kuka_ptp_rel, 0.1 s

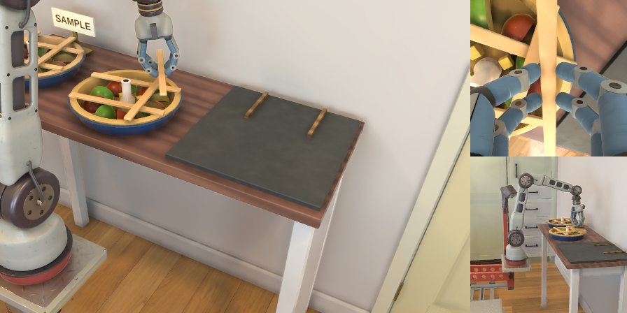R joints 4 5 102 -7 69 54, 781 -57 118, 7 -11 -99, 56 -82 13, 14, tips 18 -15 146, 18 15 147, -18 15 146, -18 -15 146. Torso joints 199. Base. Camera -177 -669 683, 75 30 -60, 42 -91 7

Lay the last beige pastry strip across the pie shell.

PTP_REL {A1 -3.19, A2 -1.40, A3 1.21, A4 -0.76, A5 0.81, A6 7.00}
GRIP(0.0)
